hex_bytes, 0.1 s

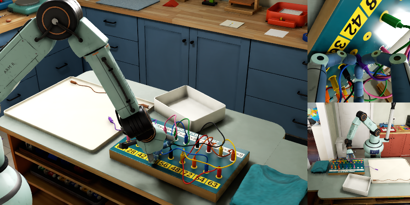R 4 807 1123, 25 78 58, 30 -63 72, 13, tips 0 -14 133, 13 7 133, -13 7 133. Base. Camera 1669, -1 49 87, 100 2 0

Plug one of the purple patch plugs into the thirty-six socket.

8067FB80183880A7F6FFF800800800800800800800800800800800800
